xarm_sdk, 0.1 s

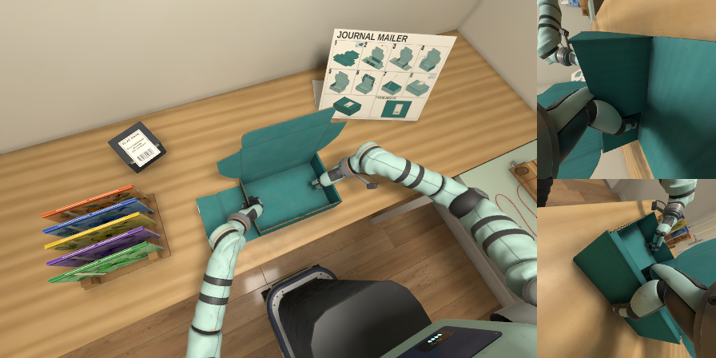R 507 -117 21, 20 -6 -98, 5 100 -5, 21, tips 12 22 105, 18 56 106, 4 55 105. L 543 141 22, 71 -3 -71, 5 100 1, 0, tips 12 -32 104, 18 -41 105, 3 -42 105. Base. Camera 345 229 774, 30 -22 -93, -41 -91 9
right.set_servo_cartesian([507.5, -117.4, 21.4, -177.1, 11.8, 177.6])
right.set_gripper_position(224)
right.move_thumb(12.4, 21.9, 104.7)
right.move_index(17.8, 56.5, 105.6)
right.move_middle(3.8, 55.0, 105.3)
left.set_servo_cartesian([543.1, 141.2, 21.5, 179.3, 45.1, 176.5])
left.set_gripper_position(0)
left.move_thumb(12.1, -32.0, 104.1)
left.move_index(17.6, -41.4, 105.2)
left.move_middle(3.2, -42.0, 104.9)
base.move(0.0, 0.0, 0.0)

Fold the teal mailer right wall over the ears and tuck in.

right.set_servo_cartesian([508.1, -117.4, 20.5, -177.2, 11.8, 177.6])
right.set_gripper_position(212)
right.move_thumb(12.5, 22.3, 104.6)
right.move_index(17.8, 56.4, 105.4)
right.move_middle(3.8, 55.2, 105.3)
left.set_servo_cartesian([545.3, 141.8, 16.7, 179.3, 46.1, 176.4])
left.move_thumb(18.3, -60.8, 89.1)
left.move_index(15.0, -22.0, 95.2)
left.move_middle(3.5, -35.4, 101.1)
base.move(0.0, -0.1, 0.0)
